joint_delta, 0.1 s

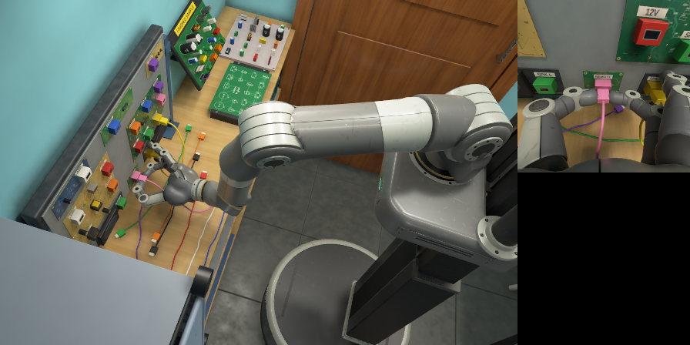R joints -29 84 -15 97 47 -81 126, 745 97 913, 96 -2 -28, -1 -100 3, 11, tips 0 -19 156, 30 97 176, 0 15 158, -30 96 176. Torso joints 983. Base. Camera 342 651 1946, 8 -56 -83, -94 -31 11

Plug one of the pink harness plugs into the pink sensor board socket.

R502498499502492498503489t500520488i500499501m500468478r500500500 B500500500
